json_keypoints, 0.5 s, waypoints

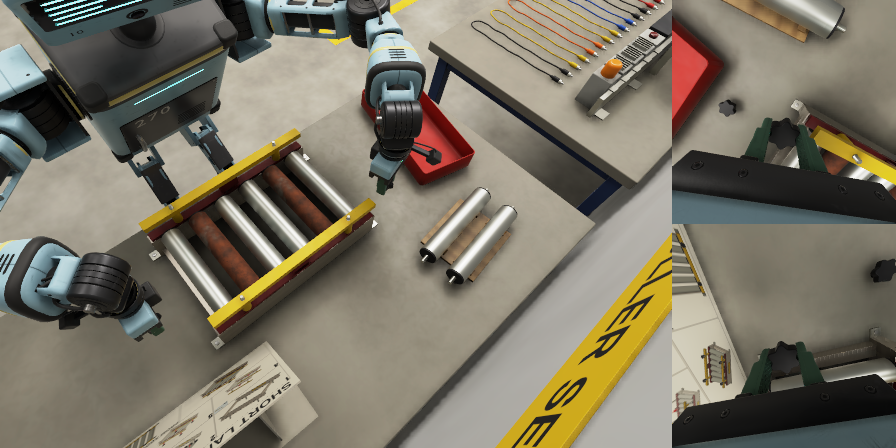R 538 -310 934, 0 0 -100, -100 4 0, 33. L 609 261 947, 1 0 -100, 28 -96 0, 33. Base. Camera 920 -201 1716, -35 34 -87, 66 75 3
{"right": {"points": [537.4, -309.3, 1053.7, 564.5, -310.7, 933.8, 511.1, -308.9, 933.6]}, "left": {"points": [608.7, 260.6, 1067.4, 616.8, 235.5, 947.3, 601.9, 286.8, 947.4]}, "base": [0.0, 0.0, 0.000]}

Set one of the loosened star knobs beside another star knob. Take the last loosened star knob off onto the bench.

{"right": {"points": [486.4, -415.8, 991.6, 499.6, -433.3, 871.7, 472.7, -399.3, 871.6]}, "left": {"points": [606.2, 329.1, 975.4, 595.8, 311.2, 855.2, 618.4, 348.3, 855.6]}}
